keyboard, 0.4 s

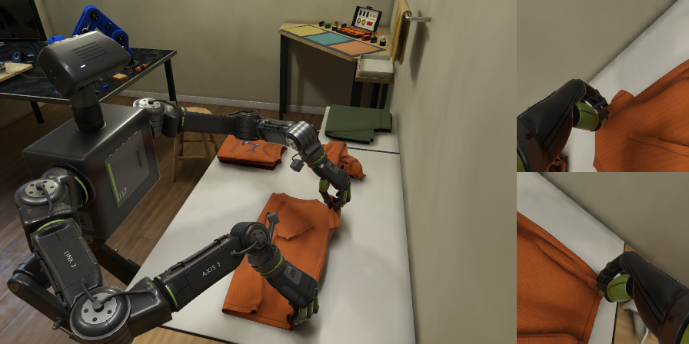R 77 728 533, 1 100 0, 94 -1 -33, 0, tips 16 43 123, 21 57 125, 4 56 125, -12 50 122, -27 53 109. L 197 681 834, 0 100 0, -93 0 37, 0, tips 16 -45 121, 21 -58 125, 4 -56 124, -12 -52 121, -28 -54 109. Base. Camera 776, -1 56 83, 100 2 0

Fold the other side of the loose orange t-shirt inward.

R> a16 w6 L> a39 f4 w14 q8
